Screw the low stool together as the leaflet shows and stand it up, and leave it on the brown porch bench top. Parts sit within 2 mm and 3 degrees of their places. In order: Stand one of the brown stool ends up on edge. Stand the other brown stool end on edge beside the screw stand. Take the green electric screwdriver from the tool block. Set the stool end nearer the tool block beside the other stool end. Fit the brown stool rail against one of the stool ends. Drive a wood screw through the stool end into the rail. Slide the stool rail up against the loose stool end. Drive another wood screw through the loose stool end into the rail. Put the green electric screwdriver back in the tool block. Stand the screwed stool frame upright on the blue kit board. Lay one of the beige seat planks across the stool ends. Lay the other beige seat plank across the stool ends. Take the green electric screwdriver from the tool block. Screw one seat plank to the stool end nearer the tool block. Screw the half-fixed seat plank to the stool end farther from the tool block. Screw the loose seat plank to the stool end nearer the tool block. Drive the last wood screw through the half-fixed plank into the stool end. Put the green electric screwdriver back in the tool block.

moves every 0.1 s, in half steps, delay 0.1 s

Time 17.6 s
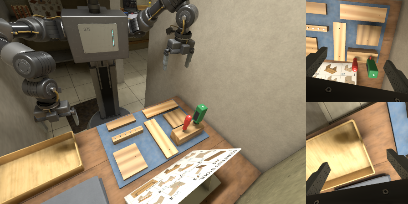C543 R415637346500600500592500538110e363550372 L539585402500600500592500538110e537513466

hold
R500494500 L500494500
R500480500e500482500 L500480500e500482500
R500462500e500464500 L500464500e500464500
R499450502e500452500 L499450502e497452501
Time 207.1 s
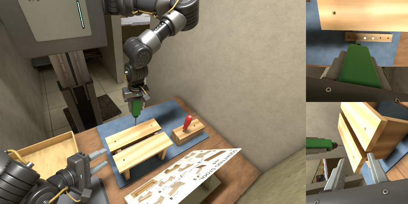C543 R468637315556539573503588452040e383573302 L494628371500600500406500467042e535526401

R479520516535520499500
R479522518535520499500
R477522517534520497500
R477522517534520494500
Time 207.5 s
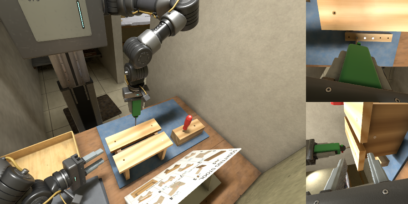C543 R464642318567521572497597475040e375585306 L494628371500600500406500467042e535526401

R480522520534518494500
R489520523528516494500
R501514524523512494500
R514508525
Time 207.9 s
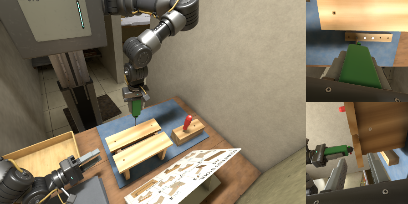C543 R461646322575503566499600496040e370595313 L494628371500600500406500467042e535526401

R521502524504502499500
R516500516
hold
hold
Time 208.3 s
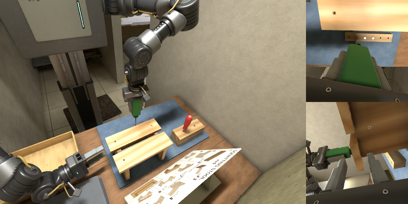C543 R464647326577500564500600500040e371597315 L494628371500600500406500467042e535526401

hold
hold
hold
R499496501
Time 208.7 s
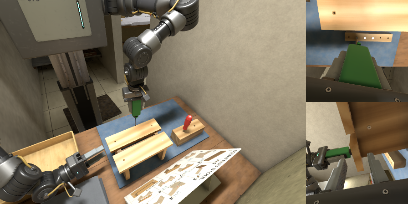C543 R464647326577500564500600500040e371597315 L494628371500600500406500467042e535526401

R494494503
hold
hold
hold
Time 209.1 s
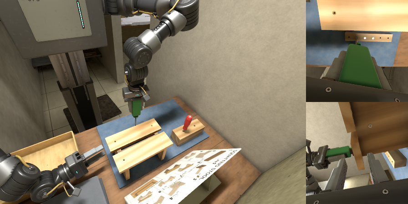C543 R463646326577500564500600500040e370597315 L494628371500600500406500467042e535526401

hold
L501510501
L501520501
L500524503
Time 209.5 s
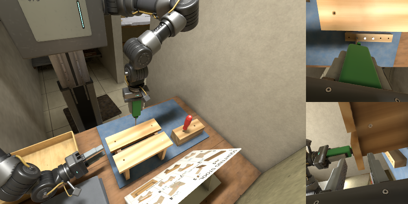C543 R463646326577500564500600500040e370597315 L494631371500600500406500467042e535528401

L499520501
L500516500
L500512500
hold
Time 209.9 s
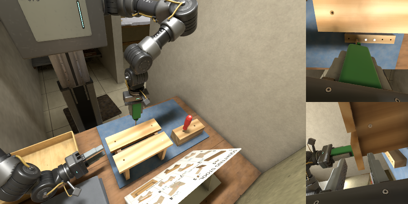C543 R463646326577500564500600500040e370597315 L494634371500600500406500467042e535531401

L499504501
hold
hold
L500500500
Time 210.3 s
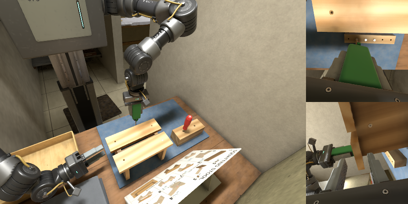C543 R463646326577500564500600500040e370597315 L494635371500600500406500467042e535531401

hold
hold
L500498500
L500486500
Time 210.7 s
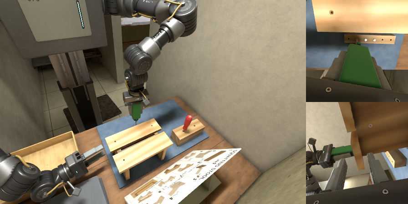C543 R463646326577500564500600500040e370597315 L494635371500600500406500467042e535531401

L500472500
L500460500
L497456500
L489444489504498501500
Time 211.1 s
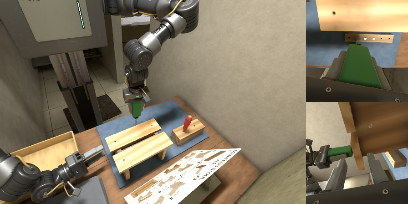C543 R463646326577500564500600500040e370597315 L494628371500600500406500467042e535526402

L480434475508496503500
L467428456516494504500e456444459
L458428443518494504500e441444446
L459422439518494504500
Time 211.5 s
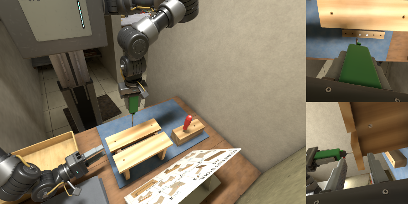C543 R464646327577500564500600500040e370597315 L489615363497600509407501464042e528516395

L469416441513496504500
L484418436504498501500
L497426426497500500500
L504444414492502497500
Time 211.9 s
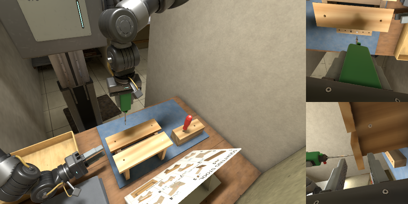C543 R463646326577500564500600500040e370597315 L484599350495599514407501462042e518506388

L507460400489504497500
L506478393487506496500
L507488391486504494500
L506498401486504494500
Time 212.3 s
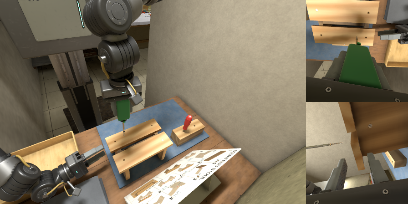C543 R463646326577500564500600500040e370597315 L486593329498600506406500465042e506504381

L507504414487504496500
L506512441492504497500
L504518467
L503514489
